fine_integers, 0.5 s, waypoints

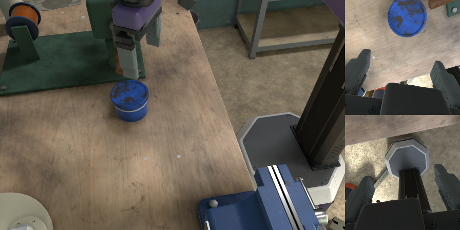R 424 -12 284, 0 0 -100, 0 -100 0, 94. L 624 229 186, 0 -1 -100, -52 -85 0, 94. Camera 646 738 601, -10 -64 -76, -99 17 -1
42414,-1198,28434,-31412,6,24,9400,62427,22929,18634,30184,-8543,48,9400

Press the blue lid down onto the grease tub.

42379,-1242,28431,-31409,5,11,9400,62210,23003,18764,30174,-8529,-22,9400
